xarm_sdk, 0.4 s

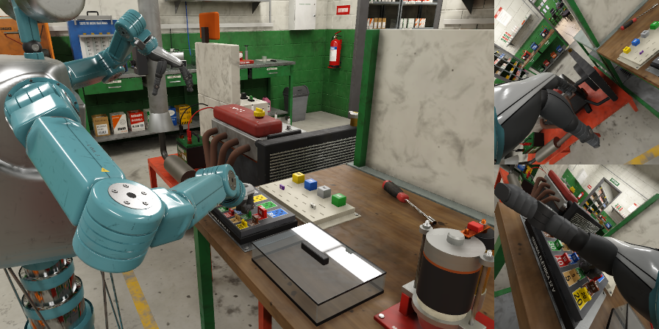R 454 -252 27, 21 14 -97, 79 56 25, 23, tips 122 2 32, 20 42 64, 5 38 65. L 442 187 289, 0 0 -100, -100 0 0, 96, tips 15 12 123, 21 -106 124, 4 -106 125. Base. Camera 72 -958 480, 45 82 -36, 87 -49 -2
right.set_servo_cartesian([454.0, -252.2, 26.9, 165.5, 0.5, 125.4])
right.set_gripper_position(204)
right.move_thumb(122.3, 2.0, 32.1)
right.move_index(20.2, 41.5, 63.6)
right.move_middle(4.6, 38.4, 65.1)
left.set_servo_cartesian([441.7, 187.4, 288.7, -180.0, -0.1, -89.9])
left.set_gripper_position(850)
left.move_thumb(15.2, 12.0, 123.1)
left.move_index(21.2, -105.7, 124.2)
left.move_middle(4.1, -106.2, 125.3)
base.move(0.0, 0.0, 0.0)

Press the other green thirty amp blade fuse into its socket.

right.set_servo_cartesian([449.6, -255.3, 8.6, 166.4, 0.1, 125.2])
right.set_gripper_position(200)
right.move_thumb(121.9, 0.2, 31.9)
right.move_index(20.2, 41.5, 63.5)
right.move_middle(4.7, 37.6, 66.3)
left.set_servo_cartesian([442.6, 186.6, 288.1, -180.0, 0.0, -89.9])
base.move(-0.1, 0.1, 0.0)
